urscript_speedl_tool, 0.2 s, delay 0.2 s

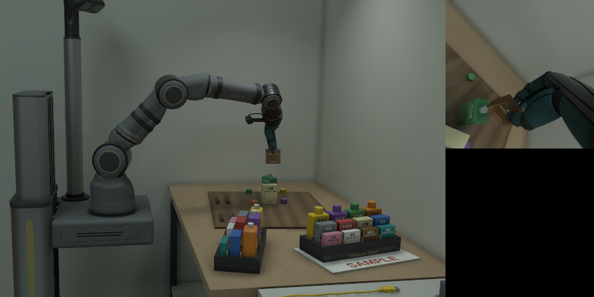R 174 289 1785, 18 98 1, 4 -2 100, 12, tips 13 26 104, 17 50 106, 3 50 105. Base. Camera 470, 0 16 99, 100 -2 0

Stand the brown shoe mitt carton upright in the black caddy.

speedl(in_tool([-0.028, -0.238, -0.013, 0.11, -0.02, 0.72]), a=5)
rq_move(255)
set_thumb([0.000, 0.000, 0.000])
set_index([0.000, 0.000, 0.000])
set_middle([0.000, 0.000, 0.000])
set_base([0.000, 0.000, 0.00])
